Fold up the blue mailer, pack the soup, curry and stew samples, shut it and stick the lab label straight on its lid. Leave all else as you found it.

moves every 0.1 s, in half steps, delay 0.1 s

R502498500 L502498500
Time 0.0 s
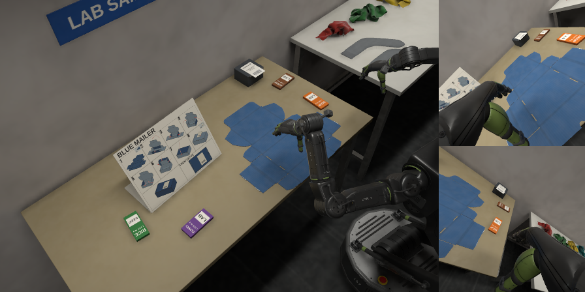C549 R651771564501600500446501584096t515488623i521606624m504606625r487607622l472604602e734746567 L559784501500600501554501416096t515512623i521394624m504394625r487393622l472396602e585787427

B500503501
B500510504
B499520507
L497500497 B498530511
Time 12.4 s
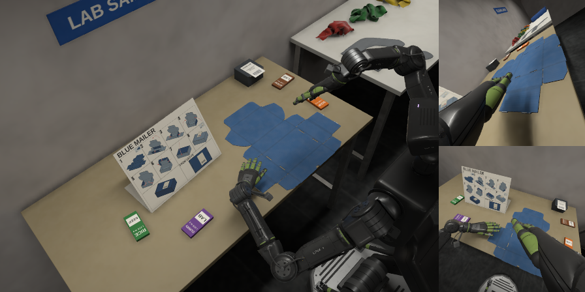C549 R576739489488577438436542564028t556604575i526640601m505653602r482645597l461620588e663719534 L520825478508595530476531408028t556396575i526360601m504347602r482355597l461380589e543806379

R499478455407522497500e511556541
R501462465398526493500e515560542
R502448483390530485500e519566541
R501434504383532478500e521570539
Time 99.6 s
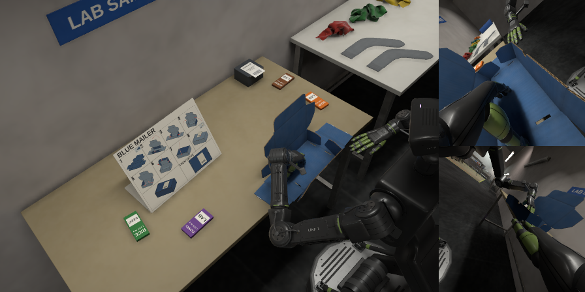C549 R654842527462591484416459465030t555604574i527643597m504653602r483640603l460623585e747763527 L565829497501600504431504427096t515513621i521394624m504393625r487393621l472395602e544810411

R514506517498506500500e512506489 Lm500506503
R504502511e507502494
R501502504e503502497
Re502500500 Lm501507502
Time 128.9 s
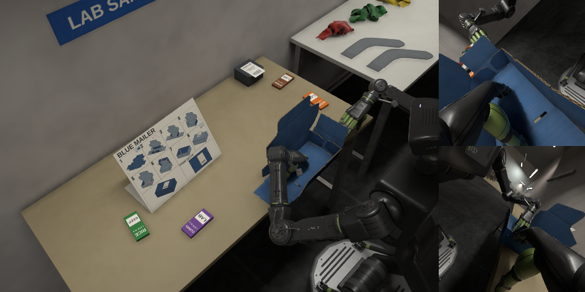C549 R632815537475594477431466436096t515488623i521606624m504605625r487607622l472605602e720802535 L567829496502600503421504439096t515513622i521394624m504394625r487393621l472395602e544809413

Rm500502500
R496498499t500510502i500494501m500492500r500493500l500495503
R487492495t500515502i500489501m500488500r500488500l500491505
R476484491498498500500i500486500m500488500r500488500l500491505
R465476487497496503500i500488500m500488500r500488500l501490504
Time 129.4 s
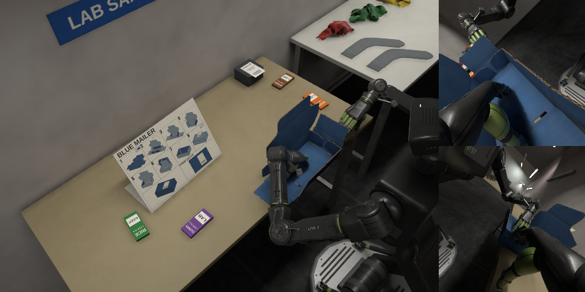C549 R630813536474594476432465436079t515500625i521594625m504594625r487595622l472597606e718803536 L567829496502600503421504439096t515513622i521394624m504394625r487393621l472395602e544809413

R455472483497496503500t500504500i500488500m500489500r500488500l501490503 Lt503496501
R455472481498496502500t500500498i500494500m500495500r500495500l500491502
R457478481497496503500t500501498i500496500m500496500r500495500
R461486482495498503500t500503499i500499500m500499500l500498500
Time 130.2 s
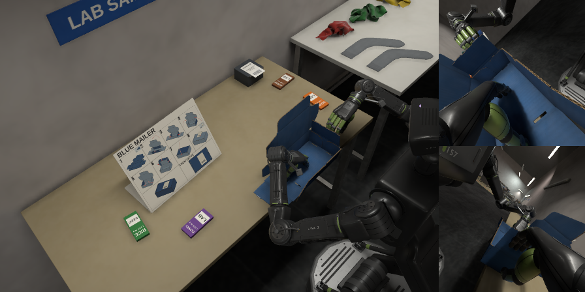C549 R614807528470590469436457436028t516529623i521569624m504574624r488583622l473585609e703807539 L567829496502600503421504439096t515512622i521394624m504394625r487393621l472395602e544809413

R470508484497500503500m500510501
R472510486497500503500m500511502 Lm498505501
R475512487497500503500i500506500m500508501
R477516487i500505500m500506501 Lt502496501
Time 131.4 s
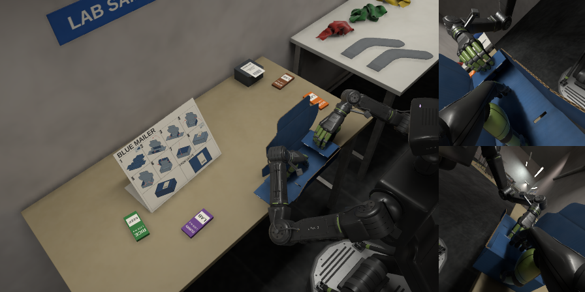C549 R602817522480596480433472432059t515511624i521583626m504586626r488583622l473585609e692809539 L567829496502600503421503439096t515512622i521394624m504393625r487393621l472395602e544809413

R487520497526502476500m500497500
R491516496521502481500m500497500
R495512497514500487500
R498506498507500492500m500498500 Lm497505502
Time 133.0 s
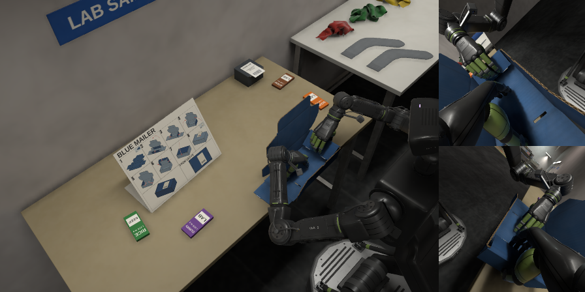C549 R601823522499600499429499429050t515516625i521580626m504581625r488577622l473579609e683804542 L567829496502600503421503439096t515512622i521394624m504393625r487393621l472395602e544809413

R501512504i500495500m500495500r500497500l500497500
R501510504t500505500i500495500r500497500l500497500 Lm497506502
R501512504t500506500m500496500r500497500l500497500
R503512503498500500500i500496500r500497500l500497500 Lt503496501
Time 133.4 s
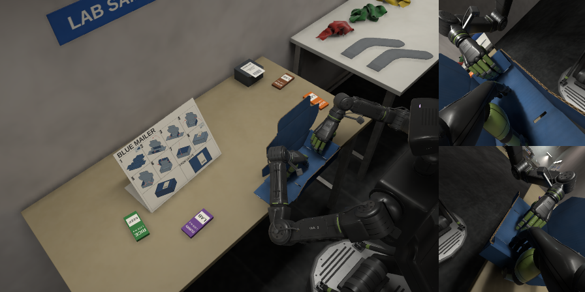C549 R601825523499600500429499429041t515520624i521576625m504576625r488573622l472575609e685805541 L567829496502600503421503439096t515512622i521394624m504393625r487393621l472395602e544809413

R503512505t500506499i500495500m500496500r500497500l500497500
R506512507498500500500t500508499i500495500m500496500l500497500
R508512509496500501500t500508498i500495499m500496499l500497500 Lm498506502
R510510508494500499500t501508499i500494499m500496499r500497499l500497500
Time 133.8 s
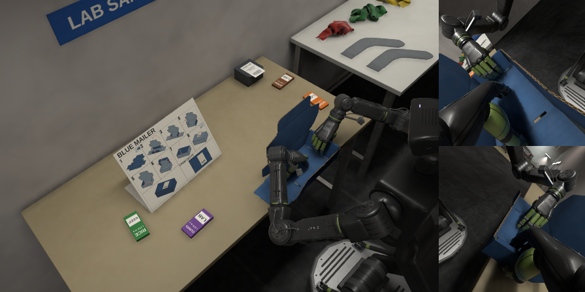C549 R603827524498600498429498429031t515526624i521572625m504572625r488571622l472572609e686806541 L567829496502600503421503439096t515512622i521394624m504393625r487393621l472395602e544809413

R510508510494500499500t501507499i500493499m500495499r500498500l500497500
R510502508494500499500t501507499
R510498506493500497500t501507498i499492498m500495499r500498500l500498500
R507496505495500497500t501507498i499489498m500493499r500496499l500498500
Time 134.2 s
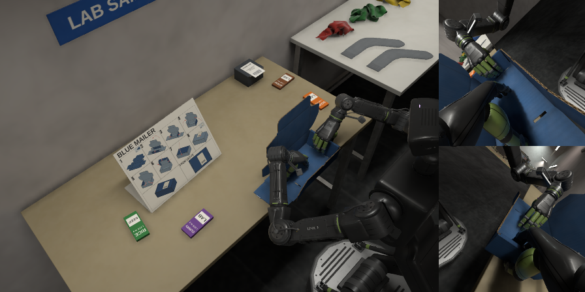C549 R604828525498600493429493429024t516533622i521571625m504572625r487571622l472569609e689807541 L567829496502600503421503439096t515512622i521394624m504393625r487393621l472395602e544809413

R507492503495500497500t501507498m501492498
R506488501496500499500t501508498i500487498m501491498r501495499 Lm497507502
R506486501496500499500t501510497i500487497m501491497l501498500
R506484501494500499500t501512497i500487497m500491498
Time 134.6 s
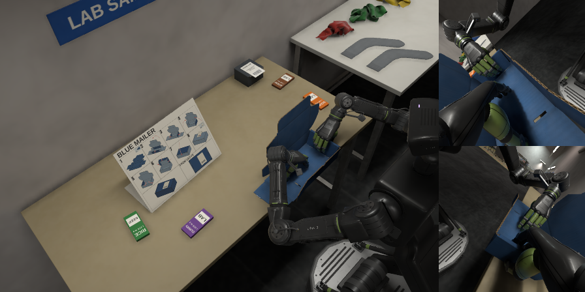C549 R605827524499599489430492430021t515533623i520569626m504570625r488569622l472567609e688806541 L567829496502600503421503439096t516512622i521394624m504393625r487393621l472395602e544809413

R506484501494502499500t502514495i500487496m500491497r500496499
R504486501496502499500t502515495i500487497l500498500 Lt502496501m497508502
R504488501498500498500t503517494i500486496m500490497r500496499
R502488502t503518494i500486496
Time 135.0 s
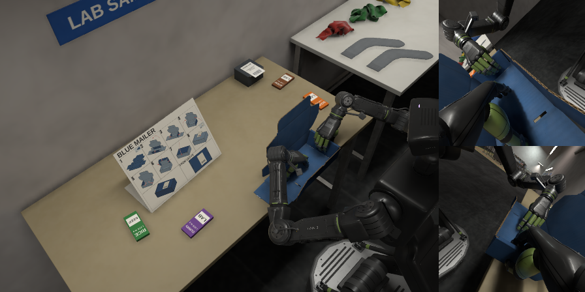C549 R605825524500599486429490430019t514534623i521567625m504568625r488568621l472566609e689806541 L567829496502600503421503439096t516512622i521394624m504393625r487393621l472395602e544809413

Rt504519493i500485495m501490497l500498499 L497526497
Rt504521492i500484495m501489496r500496499
Rt504522491i499483495
Rt504523490r500496499 Lt501496501
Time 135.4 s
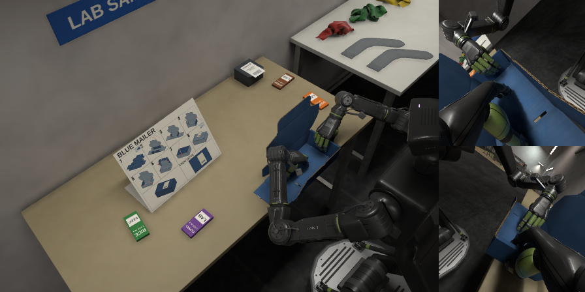C549 R605825524500599485429490430015t514535623i521564625m504565625r488566621l472565609e688806541 L567829496502600503421504439096t516512622i521394624m504393625r487393621l472395602e544809413

Rt504524490i499484495m500490497
Rt505524489r500497500
Rt505525489i500484495m500491497 Lm496508502
Rt505526488i500484495m501491497r500497500
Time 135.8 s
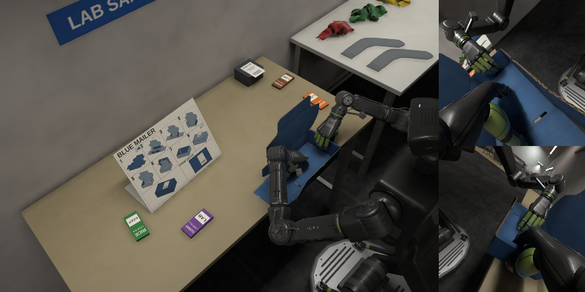C549 R606825524500599486429490430010t514537622i521562625m504562625r488564621l472564609e688806541 L567829496502600503421504439096t516512622i521394624m504394625r487393621l472395602e544809413

Rt505527487i499484494m501491496r500497499
Rt505525488i499487495m500494498l500499500
R497492497t502511496i500494498m500497499r501500500
R495496497502500502500t500499500i501500500m500501500r500502501l500501500
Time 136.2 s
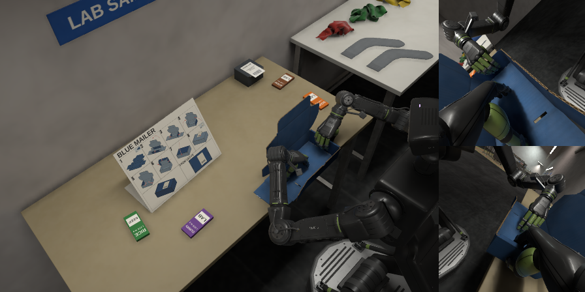C549 R606825525500599486429490430005t514539622i521558624m504559624r488561620l472563608e689806541 L567829496502600503421504439096t515513622i521394624m504394625r487393621l472395602e544809413

R495500497504500501500t500497500i500503500m500503500r500504501l500504500 Lm496507502
R496502499506500501500t500496500i500505500m500505500r499506500l500506500
R494508501509500502500r500503500l500503500 Lm497507502
R495512503509500502500i500501500m500502500
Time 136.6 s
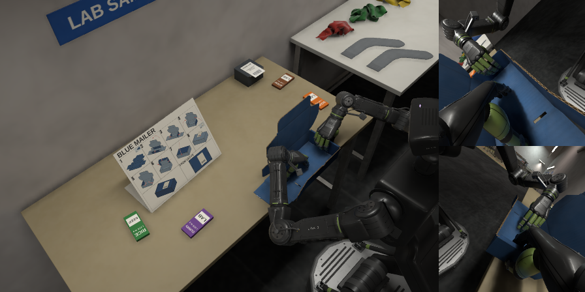C549 R605826525499600490429493430014t514535623i521563624m504564624r487566621l473568609e689806541 L567829496502600503421504439096t515512622i521394624m503394625r487393621l472395602e544809413

R497510503
R497508503504500499500t500498500i499500500
Rt500495501i500502501m500501501r500501500l500501500
Rt500494501i500503501m500502501
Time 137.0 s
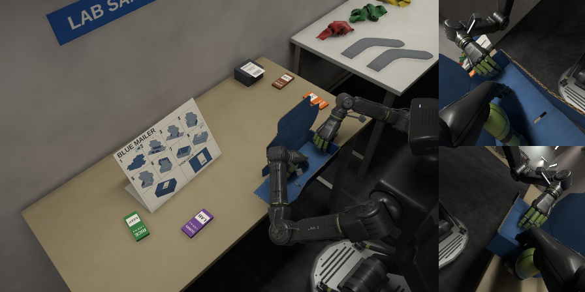C549 R605828525499600494429495430016t514532623i521563625m504564624r488566621l473568609e689806541 L567829496502600503421504439096t515512622i521394624m504394625r487393621l472395602e544809413

Rt501495501i500503501m500502501l500501501
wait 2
Rt500499501i500501500m500501500 Lm498506501
Rt500503501i500494500m500495500r500496501l500495500
Rt500504500i500494500m500495500
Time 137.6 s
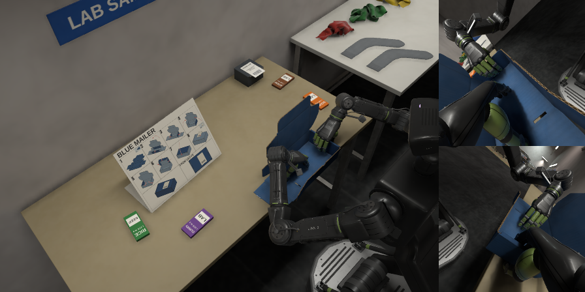C549 R605828525499600494429495430024t515527624i521566626m504566625r488567621l473569609e689806541 L567829496502600503421504439096t515512622i521394624m504394625r487393621l472395602e544809413

R498502500t500505500i500494500m500495500r500496500l500494500
Rt500505500i500494500m500495500r500494500l500494500
R498500500t500504500i500494500m500495500l500494500
Rt500505500i500499500m500495500r500495500l500494500
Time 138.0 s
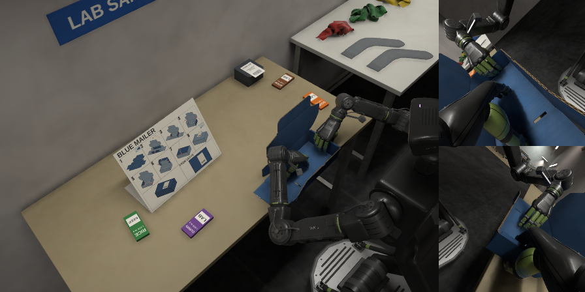C549 R605828525499600494429495430011t515533625i521559626m504559625r488560622l473561610e689806541 L567829496502600503421503439096t515512622i521394624m504394625r487393621l472395602e544809413

Rt500505500i500500499m500497500r500494500l500494500
Rt500503500m500500499r500494500l500494500 Lm498507502
Rt501513495i500490497m500496498r500497499l501498499
R500500502500500500500t503529486i499482493m500491495r501494497l501496499
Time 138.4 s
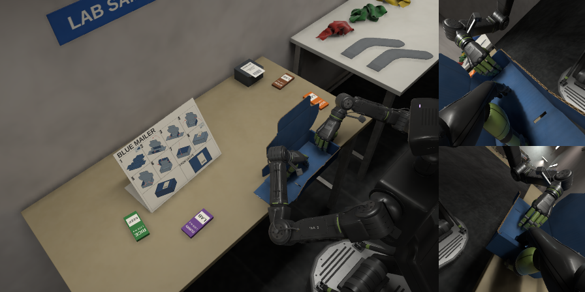C549 R605828525499600494429495429007t515535625i521558625m504558625r487556623l472556610e689806541 L567829496502600503421503439096t515512622i521394624m504393625r487393621l472395602e544809413

Rt506541475i498476489m501488494r501492496l501495498
R500500502l501496499
Ri498477489r501493497l502496499
R500500502m500489495
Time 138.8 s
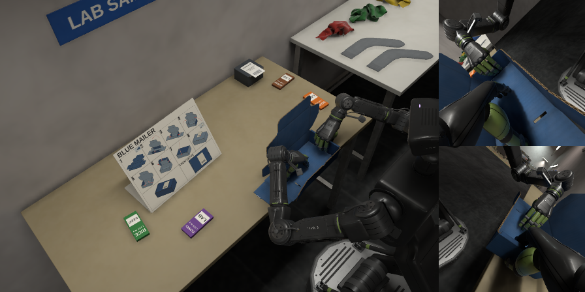C549 R605828525499600494430495429003t515538624i522555625m505556625r487556622l472556610e689806541 L567829496502600503421503439096t515512622i521394624m504393625r487393621l472395602e544809413

R500502502t505539477i498476489 Lm498507503
hold
R501504504
Lm497507502
L497526497
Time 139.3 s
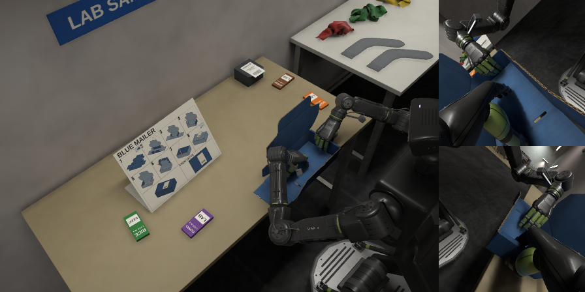C549 R605828525499600494430494429003t515538624i521555626m505556625r488556622l472556610e689806541 L567829496502600503421504439096t515512622i521394624m504393626r487393621l472395602e544809413

hold
R503500503498502498500 Lt502496500
R502496502496502499500 Lm498507501
R502492500494502499500
R504486499494502499500 Lt502496501
R504482499494502499500
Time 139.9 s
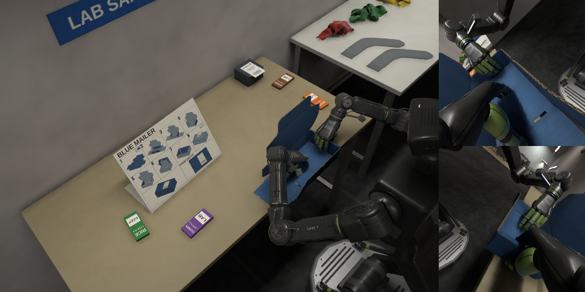C549 R605828525499600490430492429003t515538624i521555626m505556625r488556622l472556610e689807541 L567829496502600503421504439096t515512622i521394624m505393625r487393621l472395602e544809413

R502480498494504499500 Lt502496501
R502480498494504499500 Lm496508502
R502482498 Lm496509502
R500484500496502501500
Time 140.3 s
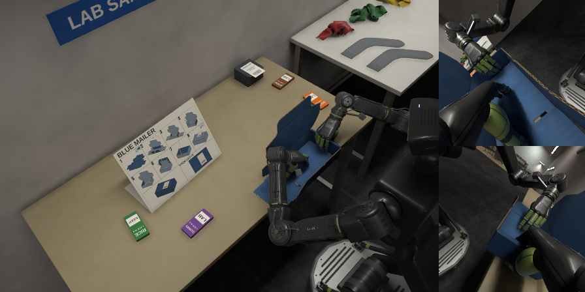C549 R605826524500599487430491430003t515537624i521555626m505556625r488556622l472556610e689806541 L567829496503600504421505439096t515512622i521394624m505392624r487393621l472395602e544810413

R500486500 L497526497m495509503
Rt506539477i499476487m500490495l502495498 Lm495510503
hold
hold
hold
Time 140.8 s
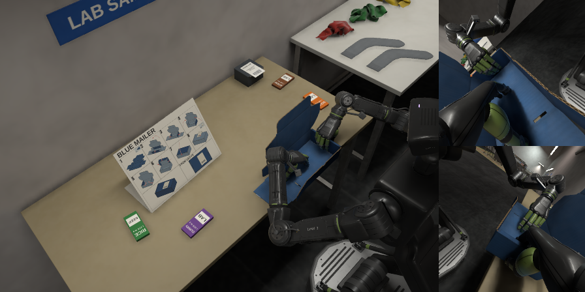C549 R605826524500599486430490430003t515537624i520555626m504556625r488555622l473556610e689806541 L567829495504600505421506440096t515511622i521394624m505392624r487393621l472395602e544810412

Lm494511504
hold
Lm494512504
Lt503497501
L498526498
hold
Rm501491496l501496499 Lm494512502
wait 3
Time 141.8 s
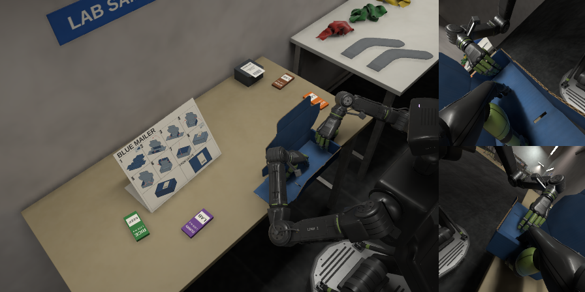C549 R605826524500599486430490430003t515537624i520555626m504556625r488556622l472556610e688806541 L567829496504600505420506440096t516511622i521394624m504393625r487393621l472395602e544810412

hold
hold
hold
hold
hold
Lt504496500m495512502
hold
hold
Lt503497501
Lm494513503
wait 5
Lm496512503
Lm497512503
Rt503521492i500487495m500496498r500497499l500497499
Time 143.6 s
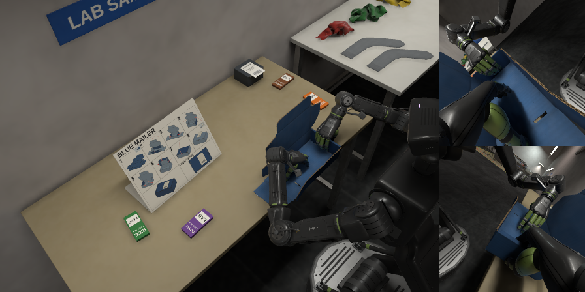C549 R605826524500599486430490430003t515537624i520555626m504556625r488556622l472556610e689806541 L567829496504600505421507440096t516511622i521394624m502394625r487393621l472395602e544810412

R500490500t500501500i500499500m500499500r500499500l500500501
R500492500t500498500i500502500m500502500r500502500l500502500
R500496500t500497500i499504500m500504500r500504500l500505500 Lm498511502
R500502498t500492499i499511499m500510499r500511499l500514499 L497520495m499507501
R500506498t500479500i499522499m500521500r500521499l500520499 L497512495496498501500m499506501
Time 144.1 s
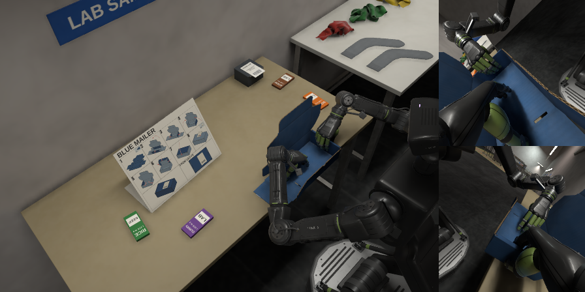C549 R606825524499599485429489430011t515534624i520559626m504559626r487559622l472560610e689806541 L567829496503600504421504439096t517511622i521394624m501398626r487393621l472395602e544809413

R498506498500500498500t500475500i500525499m500525500r500525500l499521500 L494496491498496500500m500505501
Rt500482500i501518500m500518500l500517499 L489474486500492500500
R500492498502500500500i501508500 L478462476498486500500t499501501m500501500
R500480500504500499500 L465464461497482503500t497503500m501494498
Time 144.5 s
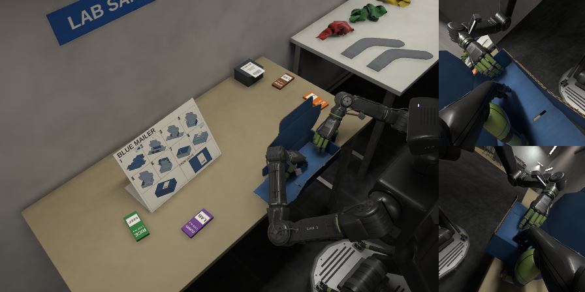C549 R605827525500599485429490430061t515509624i520585625m504585625r487585622l472585610e689806541 L565826494503600503424504436096t518509623i521394624m501402627r487393621l472395602e542808410

R498472502505500497500l500502500 L452472447497484503500t497503500m502492498
R495466503505498495500 L441476435497488503500
R492456500508498498500 L435478428497492503500m502497499
R489442496515500503500 L435476428496496501500
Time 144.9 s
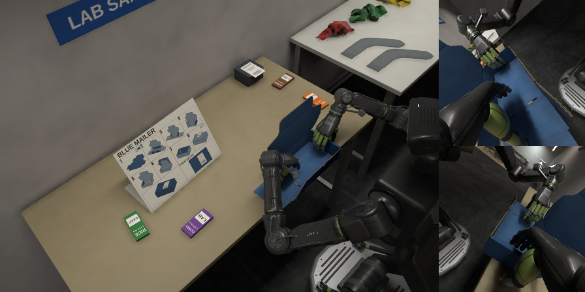C549 R605821526503599488429493430063t515508624i521586625m504586625r487586622l472588609e686804542 L555821484501600501431501428096t515512623i521394624m503395625r487393621l472395602e539805401

R476444483517500504500 L434476430496496501500m501499500
R457460462515500503500 L430478433497496503500
R449478452508500500500 L429480436497496505500
R456490458504500499500 L429480436495496503500
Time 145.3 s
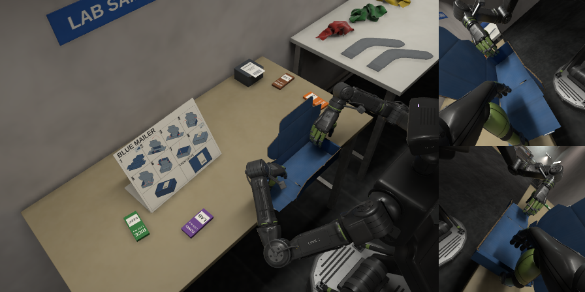C549 R598811522501600499429500429063t515508624i521586625m504586625r487586622l472588609e677798544 L540816468499600499433499425096t515512623i521394624m504393625r487393621l472395602e537799387

R473498471 L437480444495496503500
R491498488 L454482459497496503500
R502498498 L477488476
L492494491
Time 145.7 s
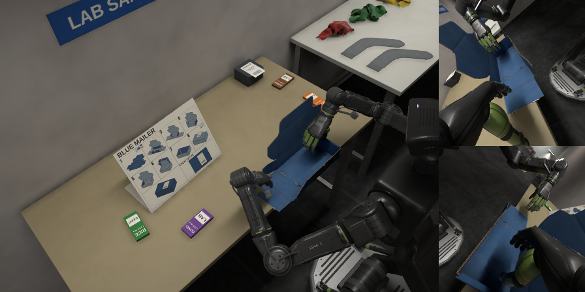C549 R591810515501600501429502429063t515508624i521586625m504586625r487586622l472588609e669798543 L525812456497600496436496423096t515512623i521394624m504393625r487393621l472395602e536793380

L500498498
hold
hold
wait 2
R506498501 L504496501
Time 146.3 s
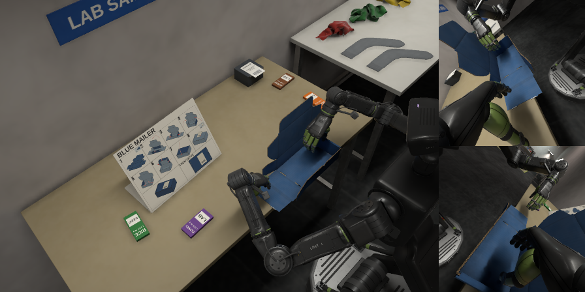C549 R591810516501600501429502429063t515508624i521586625m504586625r487586622l472588609e669798543 L524812455497600496436495423096t515512623i521394624m504393625r487393621l472395602e536792379

R508498500 L506496501
hold
hold
hold
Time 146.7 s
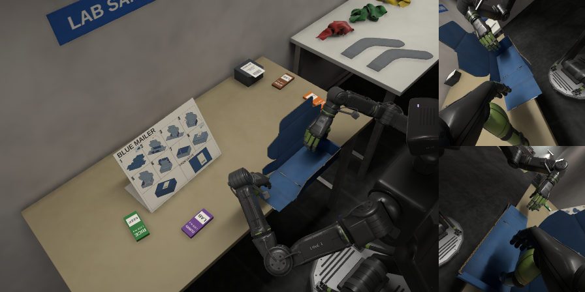C549 R592810516501600501429502429063t515508624i521586625m504586625r487586622l472588609e670798543 L524812455497600496436495423096t515512623i521394624m504393625r487393621l472395602e536792379

Lt501499500i500501501
L502498502t519491502i501493497m500496500r500499500
Lt549460496i502479489m500486497r499491497l498498499
Lt558430479i504470480m500467488r498486494l495493495
Lt534412459i504471478m500467485r496471483l491487489
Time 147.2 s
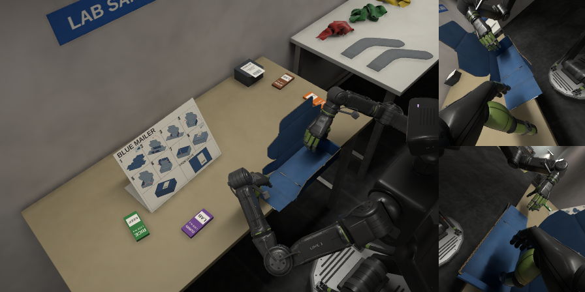C549 R592810516501600501429502429063t515508624i521586625m504586625r487586622l472588609e670798543 L524812455497600496436495423085t565476619i523375614m504376622r486385618l470393600e536793380

Lt492421456m500473483r497477486l491486487
Li502493492m500486489r497481485
Li501500499m501492492r499491491
Lt491495498i500500499r499494494l498497496
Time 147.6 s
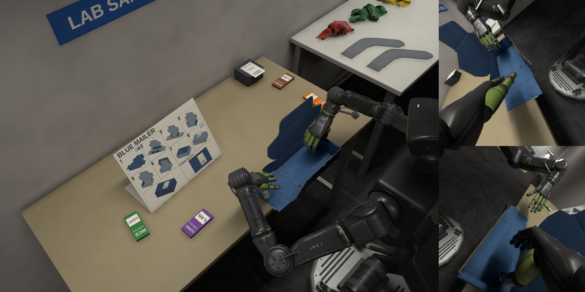C549 R592810516501600501429502429063t515508624i521586625m504586625r487586622l472588609e670798543 L524812455497600496436495423029t559398575i526361603m504348604r483358600l462381590e536793380

R502502500 Lt496498499i500495494l499497497
R502520502 Ll499499499
R502544502500502500500 Li501495494l499497497
R502570502 Ll499498497
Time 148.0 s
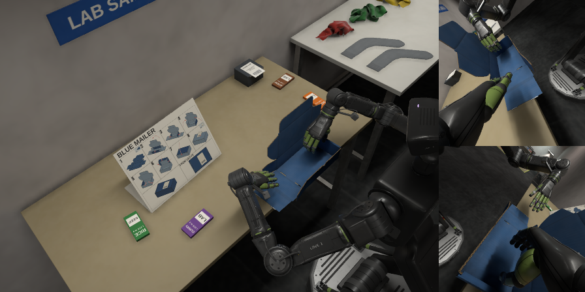C549 R592815516501600501429502430063t515508624i521586625m504586625r487586622l472588609e671800542 L524812455497600496436495423028t555396574i526359600m505347602r482355598l461379588e536793380

R502582502500502500500 Li500501500
R504572501 Li500497496l500498497
R504554499500502502500 Ll500498497
R502536500
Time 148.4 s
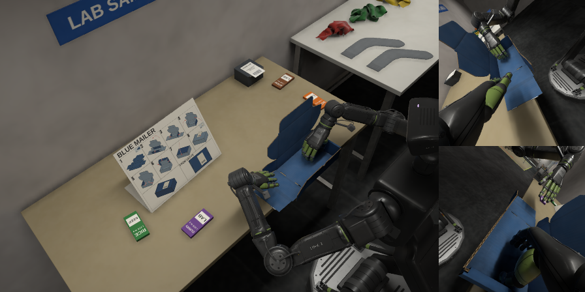C549 R592829516502600501428502430063t515508624i521586625m504586625r487586622l472588609e675806540 L524812455497600496436495423028t555396574i526360602m505347602r482355598l461379588e536793380

R504528501
Li500501500
R505528503 Li501497496
Rm500502501
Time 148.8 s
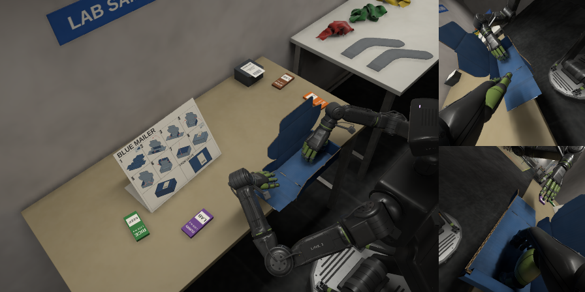C549 R592830516499600500428500431062t515507624i521584625m504584625r487586622l472588609e676808539 L525811455497600496436495423027t555396574i526361602m505347602r482355598l461380589e536793380

R505528503i500502501
Rt501501501m500503501
Li500501500
Ri500503501 Li500497496
R504526501t500501501m499503501
